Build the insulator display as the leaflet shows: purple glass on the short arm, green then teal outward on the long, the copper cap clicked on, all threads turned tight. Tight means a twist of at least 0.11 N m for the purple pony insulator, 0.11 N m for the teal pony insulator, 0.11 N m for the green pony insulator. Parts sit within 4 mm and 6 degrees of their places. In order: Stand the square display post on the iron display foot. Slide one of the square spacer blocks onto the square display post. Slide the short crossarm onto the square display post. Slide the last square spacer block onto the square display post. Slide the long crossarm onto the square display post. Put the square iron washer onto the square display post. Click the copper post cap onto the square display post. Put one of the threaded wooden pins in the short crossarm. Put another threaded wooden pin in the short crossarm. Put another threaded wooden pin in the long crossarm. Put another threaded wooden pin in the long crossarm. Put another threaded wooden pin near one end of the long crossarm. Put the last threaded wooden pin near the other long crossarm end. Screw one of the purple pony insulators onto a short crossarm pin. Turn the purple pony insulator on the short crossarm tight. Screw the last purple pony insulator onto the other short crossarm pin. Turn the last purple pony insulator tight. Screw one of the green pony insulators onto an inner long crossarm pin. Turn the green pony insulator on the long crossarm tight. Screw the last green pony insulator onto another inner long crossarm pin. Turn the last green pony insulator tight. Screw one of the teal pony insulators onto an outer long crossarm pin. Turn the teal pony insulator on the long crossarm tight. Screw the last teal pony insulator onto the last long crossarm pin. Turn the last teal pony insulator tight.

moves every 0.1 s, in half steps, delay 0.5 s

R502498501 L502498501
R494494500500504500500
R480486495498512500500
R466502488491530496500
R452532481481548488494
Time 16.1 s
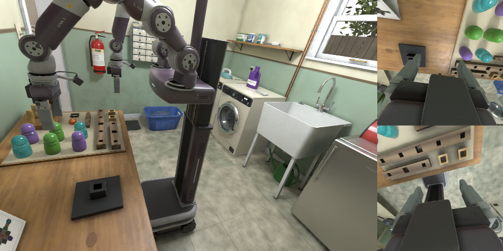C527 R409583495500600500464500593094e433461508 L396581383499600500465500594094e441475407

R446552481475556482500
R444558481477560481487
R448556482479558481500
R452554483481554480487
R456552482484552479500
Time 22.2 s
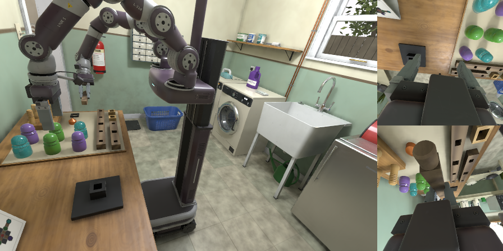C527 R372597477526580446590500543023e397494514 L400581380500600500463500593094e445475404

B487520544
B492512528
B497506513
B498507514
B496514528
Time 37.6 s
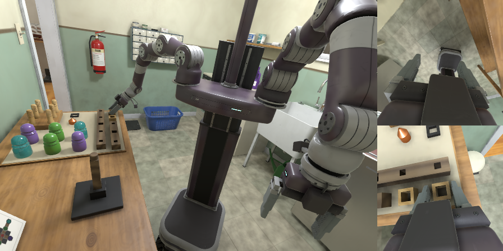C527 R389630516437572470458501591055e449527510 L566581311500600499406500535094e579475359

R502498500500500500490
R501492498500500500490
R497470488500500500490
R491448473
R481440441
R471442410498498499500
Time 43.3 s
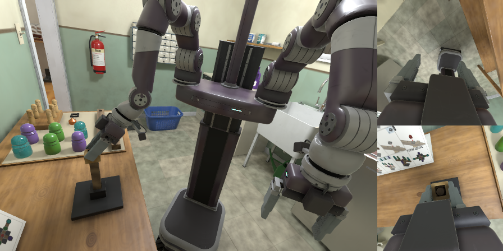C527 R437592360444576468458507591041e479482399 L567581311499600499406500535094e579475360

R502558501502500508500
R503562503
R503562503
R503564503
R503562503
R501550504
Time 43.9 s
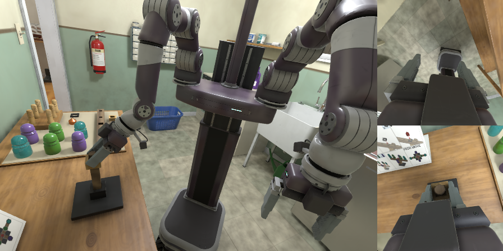C527 R437602360437572471458499591041e480493393 L567581310499600499406500535094e579475360

R501534506
R500516506
hold
hold
hold
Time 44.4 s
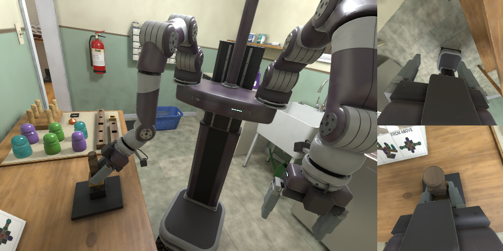C527 R438619360437572471458500591041e480509389 L567581310499600499406500535094e579475360

R499498502500500500500
hold
hold
hold
R500498502
hold
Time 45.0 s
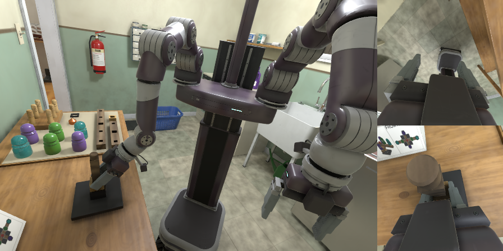C527 R438620360437572471458500591041e480511389 L567581310499600499406500535094e579475360

hold
hold
R500498502500500500516
hold
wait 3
R513488509
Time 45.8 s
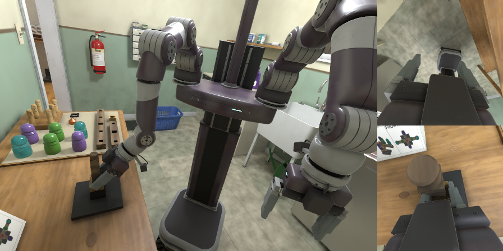C527 R438620360437572471458500591057e480511389 L567581311499600499406500535094e579475360

R533470518
R550458525
R554456526
R534462531506496499500
R501470535514490497500
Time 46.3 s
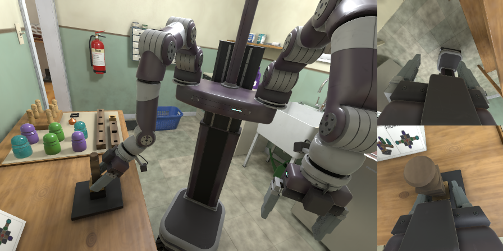C527 R440618361437572471458500591057e481510389 L567581310500600500406500535094e579475360

R471480542519484495500
R453488545521478495500
R444492549523474494500
R441494554525472494500
R442496558526470496500
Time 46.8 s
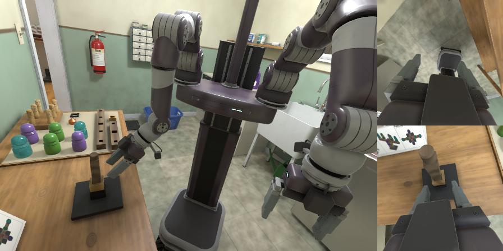C527 R448609368439574471454496589057e486497391 L567581311499600500406500535094e579475360

R443494560526466496500
R447496567525464494500
R447498575525464494500
R451500584525460494500
R461504592525456492497
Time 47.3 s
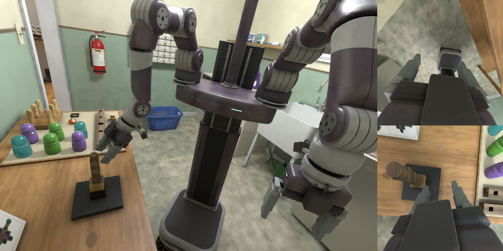C527 R432607383451584475430479568057e468490403 L567581311499600500406500535094e579475360

R473506598526456489500
R485510603532456490500
R500516605532456488500
R512520606531454482500
R526530603528452479500
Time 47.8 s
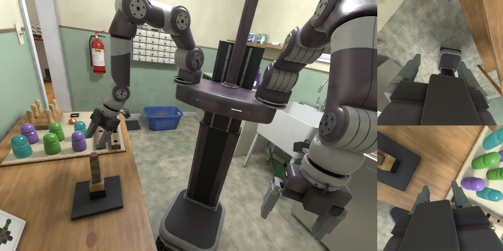C527 R420608402465591479410473533054e451486421 L567581311499600500406500535094e579475360

R537542598522452474500
R534550576515458476500
R522552548508468482500
R510538522503482489500
R503514505501494496500
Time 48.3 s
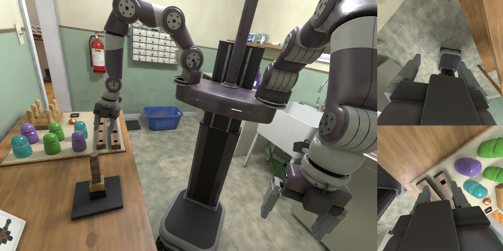C527 R421615434488599496403487478054e442488438 L567581311499600499406500535094e579475360

R500500500
hold
hold
R500502502
R497516503500500502500
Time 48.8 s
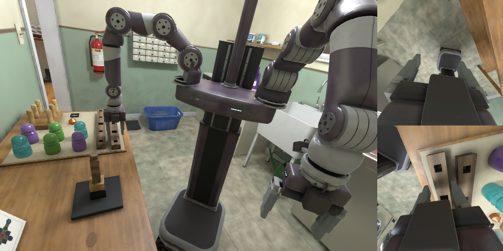C527 R425624443500600500409501458054e434498444 L566581311500600499406500535094e579475360

R495530505
R497536505500500502500
R499532502
R500516502
hold
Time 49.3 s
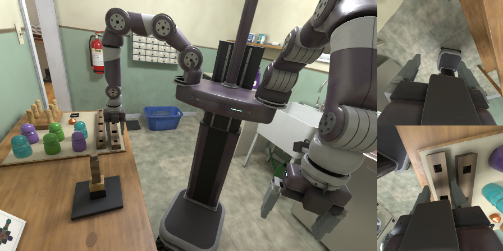C527 R425626443500600500409500458054e434499445 L566581311500600499406500535094e579475360

hold
hold
hold
hold
hold
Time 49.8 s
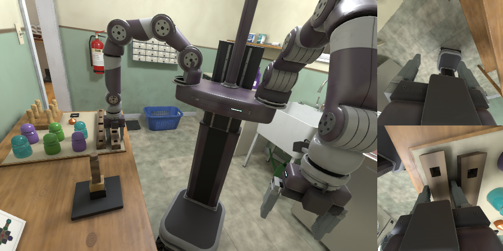C527 R424633444499600500409499458054e435506445 L566581311500600499406500535094e579475360

R502498501
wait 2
R502498500498500500460
R502498500498500500460
R502498501500500500461
hold
R506494499
R508470490500494500500
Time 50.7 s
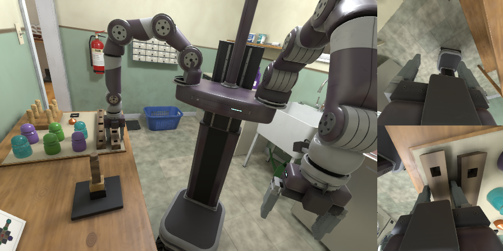C527 R424633444499600500409499458039e434506445 L566581311500600499406500535094e579475360

R510444475500486500500
R516432449500472498500
R521432429501458498500e501434432 Le500504500
R524444430501456498500e502446434 Le500506500
R523460445500466498500
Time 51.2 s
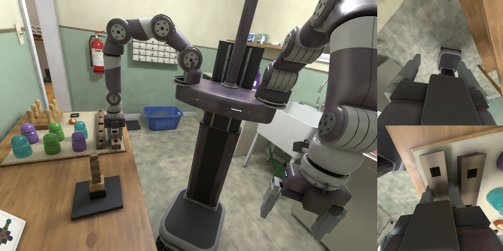C527 R425629442499600500411499455039e435504444 L566581311500600499406500535094e579475360

R519468454500472498500
R520470456500472498500
R522464447499466496500
R526450423499454496500
R533438401497444495500
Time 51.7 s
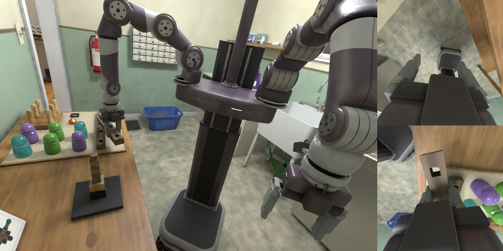C527 R429614425500600501431501428039e438488429 L566581310500600499406500535094e579476360

R533436395494440493500
R533436393490440494500
R532436391488438495500
R532440389490438494500
R530448391490440494500
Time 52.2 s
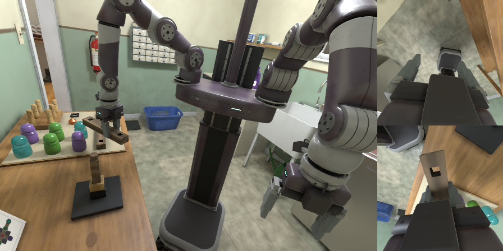C527 R436601405502600501467502406039e449477417 L566581311500600499406500535094e579476360

R529458400491446496500
R524478422494456500500
R515494447496470499500
R506500476496486499500
R501498496
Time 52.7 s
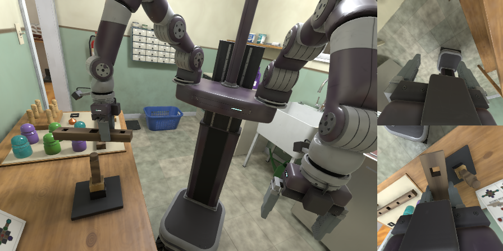C527 R444586375508600497524495403039e464470408 L567581311500600499406500535094e579475360

R500496502
hold
R504500501
R516502500
R521506501500500502500
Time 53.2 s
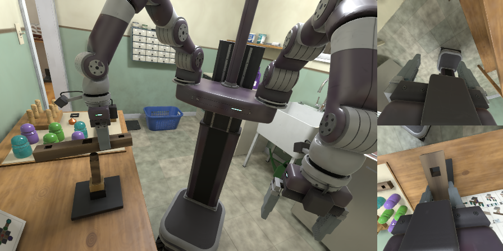C527 R447585365509600496542492409039e467472403 L567581311500600499406500535094e579475360

R511512501
R502518501
R499520502
R497520503
R497520503
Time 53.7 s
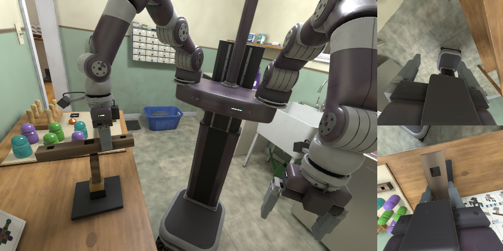C527 R450586365508600496542493409039e468472402 L567581311500600499406500535094e579475360

R499514502
hold
R503500503
hold
hold
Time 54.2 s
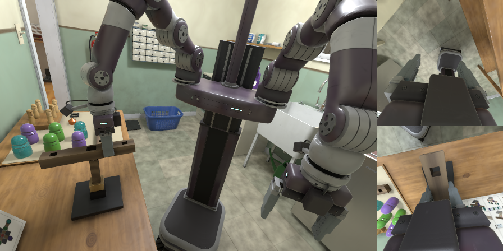C527 R449592365509600496542493409039e466477400 L567581311500600499406500535094e579475360

R500512502502500508500
R500528502506500515500
R502538500505500513500
R502544500502500510500
R502548501
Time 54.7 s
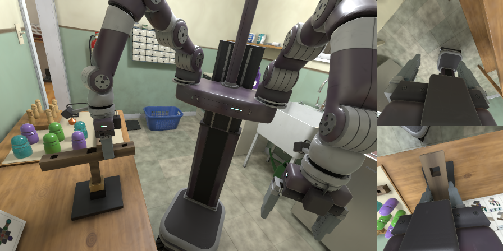C527 R449593365508600496542493409039e466477400 L567581311500600499406500535094e579475360

R502548501
R502548501
R502546501
R502534501
R502520501
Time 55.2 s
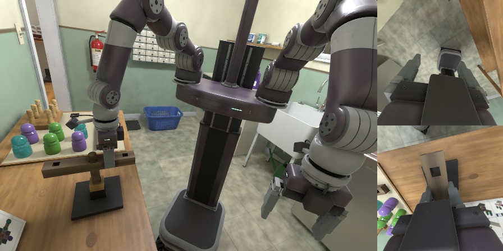C527 R450605365500600500542500409039e467485394 L567581310499600499406500535094e579475360

R500508502
R500500502
hold
R500496502500500502500
hold
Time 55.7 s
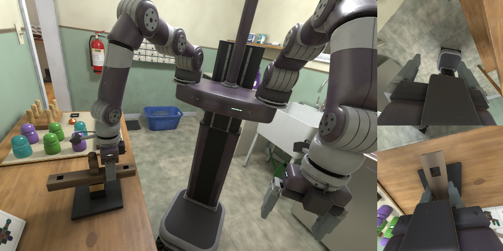C527 R450616365500600500542500409039e465495390 L567581311500600499406500535094e579475360

hold
R500498502500500500516
hold
hold
hold
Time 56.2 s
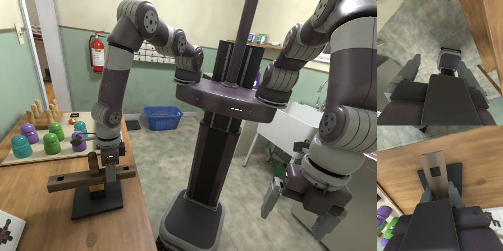C527 R450616365499600500542500409039e466495390 L567581311500600499406500535094e579475360

R502494501
R502470501
R500444502
R501430504
R497432513500504500500
R481458554500518500500
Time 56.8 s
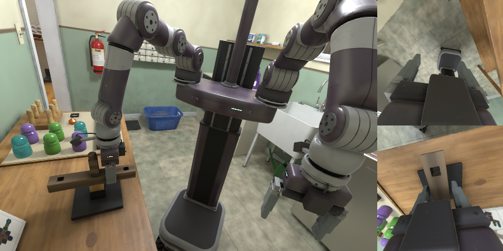C527 R450615365499600500542500409055e466495390 L567581311500600499406500535094e579475360

R465488598500532500500
R457506616500538498500
R455514618500540498500
R457518618502538500500
R459520617502538501500
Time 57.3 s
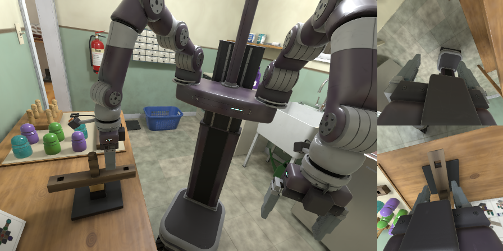C527 R447601373498600499533500406055e466481397 L567581310499600500406500535094e579475360

R461520617502540501500
R460522619502540501500
R457522618500540500500
R459522617500540500500
R457520616500538500500
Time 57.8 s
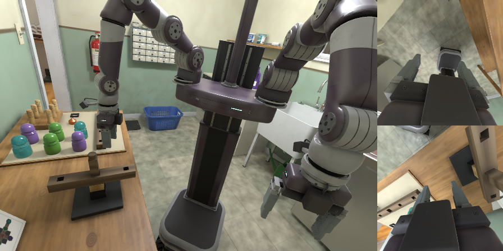C527 R436605401499600499501499400055e450479413 L566581311500600500406500535094e579475360

R457522616500538500500
R457522616500538500500
R457522618500540500500
R457522618500540502500
R459522615500538502500
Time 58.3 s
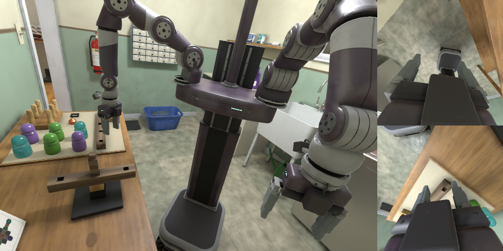C527 R423612436499600500460499408055e435485436 L566581311500600499406500535094e579476360

R459524617500540502500
R461524615500538502500
R462522613500538500500
R465522608500536500500
R473518589500528502500
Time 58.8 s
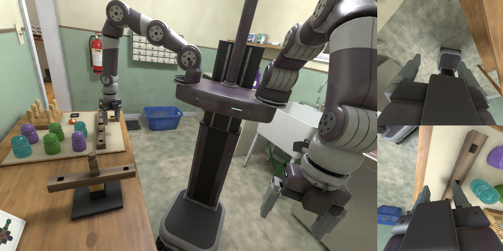C527 R411619467499600499429499429055e430493463 L566581311500600499406500535094e579476360

R478512567502522501500
R490506535502512501500
hold
hold
hold
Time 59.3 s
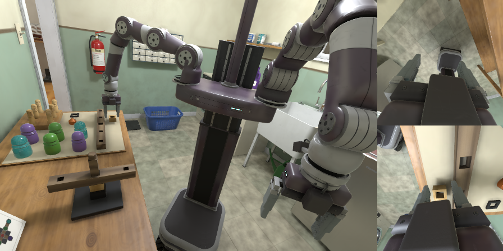C527 R401624493499600498412498453055e431504483 L566581311500600499406500535094e579476360

R500514502502500500500
R500530502501502498500
R502534501501502498500
R502528501
R502514501
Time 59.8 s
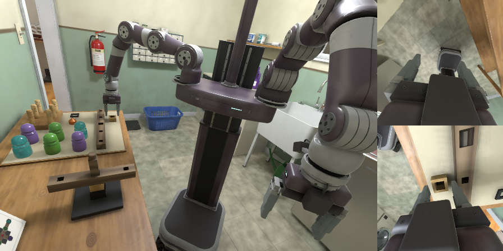C527 R400625497499600499409498458055e431506485 L566581311500600499406500535094e579476360

R502502501
hold
hold
R502498500500500500460
R502498500500500500460
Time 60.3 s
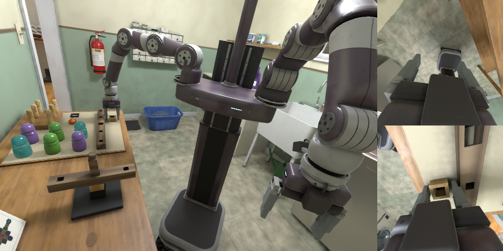C527 R400633497500600500409500459055e430514485 L566581311500600499406500535094e579476360

R502498500500500502460
hold
R504494499500500500500
R505472488
R509450469
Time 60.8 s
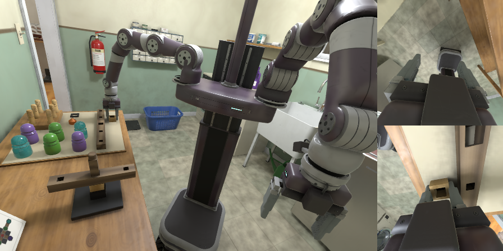C527 R400633497500600501409500459041e430514485 L566581311500600499406500535094e579476360

R519442437
R527442409
R529444396498500500500
R532446391498500500500
R533450393
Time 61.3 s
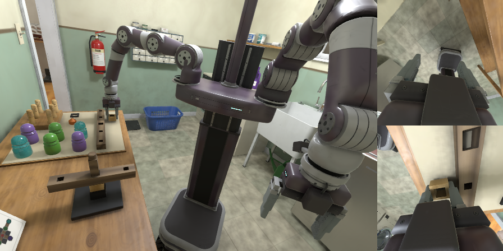C527 R400628494499600501409500459041e430507483 L566581311500600499406500535094e579476360

R532450391
R534452390
R532452389496498501500
R532454391
R534456388
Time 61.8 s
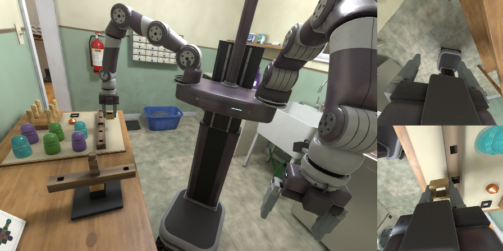C527 R409612463498600501409499459041e431489463 L566581311500600499406500535094e579476360

R534458388
R534458388
R533458386
R535458384
R533460386
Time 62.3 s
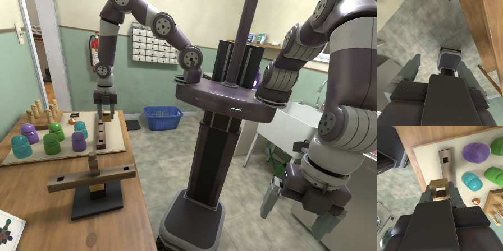C527 R417600436497600500409497458041e440476441 L566581311500600499406500535094e579476360

R533462386500500500500
R535466386502500501500
R535468384
R535470384500500502500
R534474382
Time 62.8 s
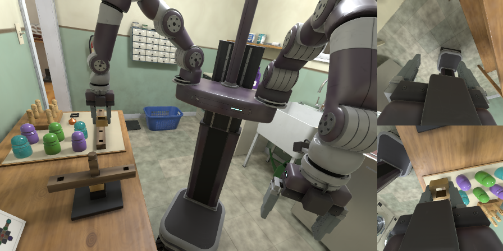C527 R426589405497600500409497458041e453469422 L567581311500600499406500535094e579476360

R533486385499498502500
R532498391
R525516419
R515528451498500500500
R506520476
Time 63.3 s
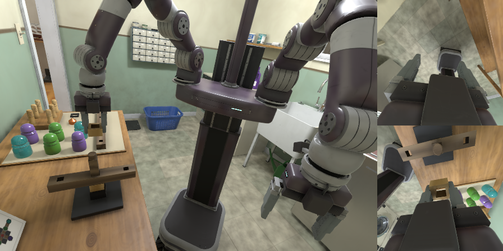C527 R436581370494600503409496458041e466470406 L567581311500600499406500535094e579475360

hold
R502498501
hold
R501498504
R497500513
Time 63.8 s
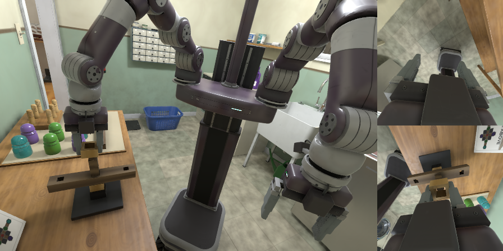C527 R441586354494600503409495458041e470479396 L567581310500600499406500535094e579475360

R494500524
R491500531
R493504531
R497508519
R500512508
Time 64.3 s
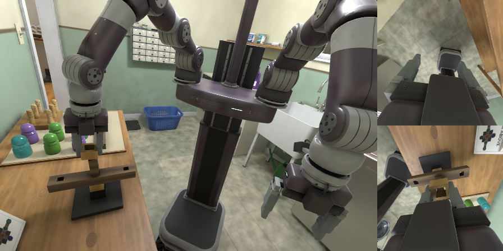C527 R440586356494600503410495458041e469479396 L567581310499600500406500535094e579475360

R502512501
R502510500
R504514501
R504520501
R504522501
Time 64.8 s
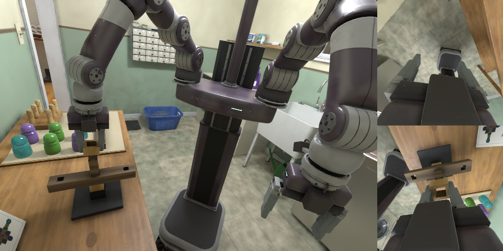C527 R439588361494600503410495458041e468478398 L567581311500600499406500535094e579475360

R502518501
hold
hold
hold
hold
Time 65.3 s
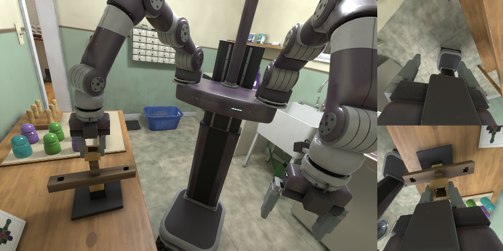C527 R440594360494600503410495458041e467482396 L567581311500600499406500535094e579475360

R502518501496500493500
R502540501493500487500
R500552502494500491500
R500554502497500497500
R503544503
R503528503
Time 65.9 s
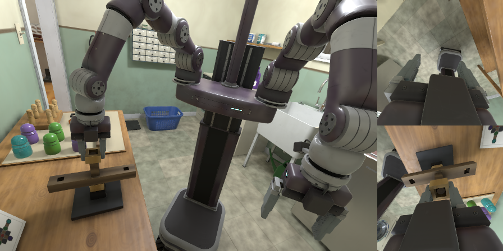C527 R440596360496600502409497458041e466484396 L567581311499600499406500535094e579475360

R503512503
hold
hold
hold
R500498502500500500516
